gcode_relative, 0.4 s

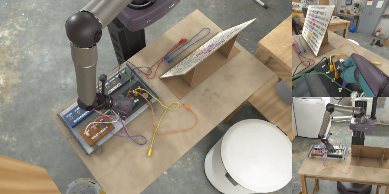R 273 -248 59, -25 47 -85, 86 51 3, 0, tips 8 50 121, 17 47 124, 6 45 62, -10 43 56, -22 41 51. Base. Camera 698 -431 1149, -33 20 -92, 63 78 -5

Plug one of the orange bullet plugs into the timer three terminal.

G91 G1 X4.0 Y1.6 Z2.6
M100 (thumb) 0.2 -1.4 1.1
